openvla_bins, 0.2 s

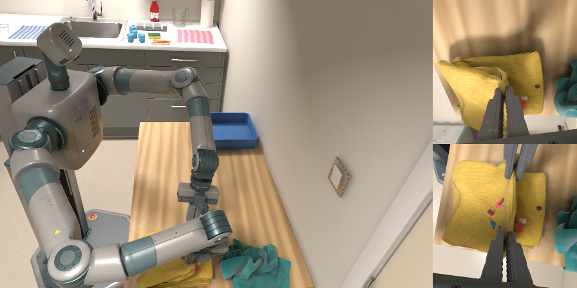R -74 362 992, -28 59 75, 96 13 25, 6. L -90 290 1083, -21 91 35, 96 13 25, 6. Base. Camera 1798, 8 -79 -61

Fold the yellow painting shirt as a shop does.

134 133 134 126 124 134 10 135 133 134 129 122 134 11 128 128 128
